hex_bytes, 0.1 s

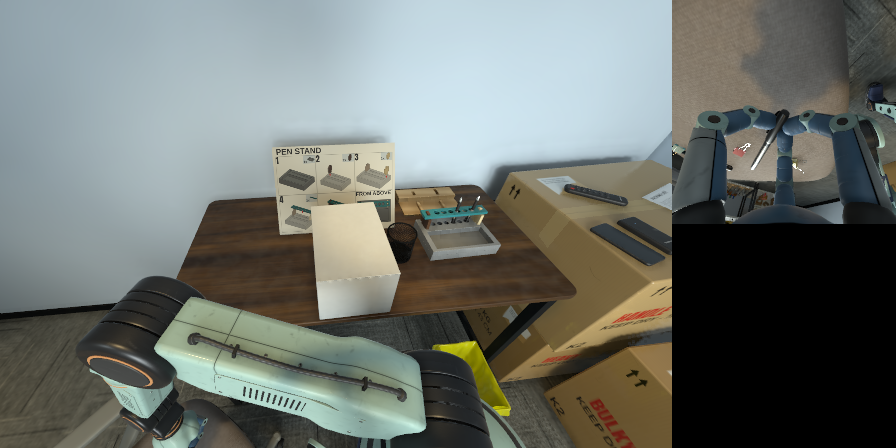R -371 863 95, 2 99 -17, 99 0 13, 6, tips 0 -17 133, 6 4 130, -6 5 131. Base. Head -58 42. Camera 1384, 0 67 74, 100 0 0

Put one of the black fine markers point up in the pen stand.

7F18A36DF7CC7ED7F3FFF800800800800800800800800800800800800800800
